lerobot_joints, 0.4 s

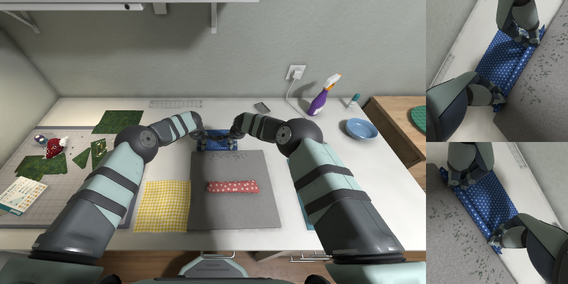R joints 95 -3 25 50 21 -23 -21, 621 -82 142, -31 -2 -95, 93 19 -31, 0, tips 12 35 106, 18 43 106, 3 41 105, -11 38 102. L joints 90 -5 39 43 35 -21 -33, 615 45 143, -32 2 -95, -93 19 32, 0, tips 12 -35 106, 17 -44 106, 2 -40 106, -10 -38 103. Torso joints 810. Base. Head 0 52. Camera 132 0 816, 61 0 -79, 0 -100 0
{"right_j1.pos": 94.6, "right_j2.pos": -3.4, "right_j3.pos": 25.0, "right_j4.pos": 50.4, "right_j5.pos": 21.4, "right_j6.pos": -23.0, "right_j7.pos": -21.4, "right_grip.pos": 0, "right_thumb_x.pos": 12.5, "right_thumb_y.pos": 34.7, "right_thumb_z.pos": 105.7, "right_index_x.pos": 17.9, "right_index_y.pos": 43.4, "right_index_z.pos": 105.9, "right_middle_x.pos": 2.9, "right_middle_y.pos": 41.1, "right_middle_z.pos": 105.3, "right_ring_x.pos": -10.6, "right_ring_y.pos": 38.4, "right_ring_z.pos": 102.2, "left_j1.pos": 90.2, "left_j2.pos": -5.0, "left_j3.pos": 39.3, "left_j4.pos": 43.4, "left_j5.pos": 35.4, "left_j6.pos": -20.7, "left_j7.pos": -32.6, "left_grip.pos": 0, "left_thumb_x.pos": 11.9, "left_thumb_y.pos": -35.0, "left_thumb_z.pos": 105.7, "left_index_x.pos": 17.3, "left_index_y.pos": -43.9, "left_index_z.pos": 106.0, "left_middle_x.pos": 1.5, "left_middle_y.pos": -40.3, "left_middle_z.pos": 106.3, "left_ring_x.pos": -10.4, "left_ring_y.pos": -37.7, "left_ring_z.pos": 102.6, "t1.pos": 810.4, "forward.pos": 0.0, "left.pos": 0.0, "turn_left.pos": 0.0, "pan.pos": 0.1, "tilt.pos": 52.0}

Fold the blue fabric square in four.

{"right_j1.pos": 96.3, "right_j2.pos": -2.1, "right_j3.pos": 25.8, "right_j4.pos": 53.1, "right_j5.pos": 20.8, "right_j6.pos": -21.7, "right_j7.pos": -21.3, "right_grip.pos": 0, "right_thumb_x.pos": 14.5, "right_thumb_y.pos": 57.5, "right_thumb_z.pos": 97.0, "right_index_x.pos": 16.2, "right_index_y.pos": 28.7, "right_index_z.pos": 100.0, "right_middle_x.pos": 3.7, "right_middle_y.pos": 35.0, "right_middle_z.pos": 102.3, "right_ring_x.pos": -10.6, "right_ring_y.pos": 38.7, "right_ring_z.pos": 102.3, "left_j1.pos": 91.6, "left_j2.pos": -3.3, "left_j3.pos": 40.5, "left_j4.pos": 46.5, "left_j5.pos": 34.8, "left_j6.pos": -19.2, "left_j7.pos": -32.3, "left_grip.pos": 0, "left_thumb_x.pos": 14.2, "left_thumb_y.pos": -57.2, "left_thumb_z.pos": 97.1, "left_index_x.pos": 16.3, "left_index_y.pos": -29.1, "left_index_z.pos": 99.8, "left_middle_x.pos": 3.8, "left_middle_y.pos": -32.4, "left_middle_z.pos": 102.0, "left_ring_x.pos": -10.4, "left_ring_y.pos": -37.6, "left_ring_z.pos": 102.6, "t1.pos": 810.3, "forward.pos": 0.0, "left.pos": -0.1, "turn_left.pos": 0.0, "pan.pos": 0.0, "tilt.pos": 52.0}
